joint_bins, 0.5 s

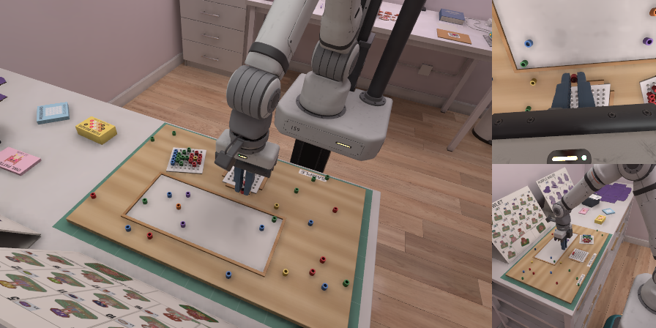R joints 6 26 109 0 45 -10, 555 -50 66, 0 0 -100, 6 -100 0, 9. Torso joints 410. Camera 944 99 528, -68 -26 -69, -43 90 8

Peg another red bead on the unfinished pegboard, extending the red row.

143 120 152 128 112 113 16 128
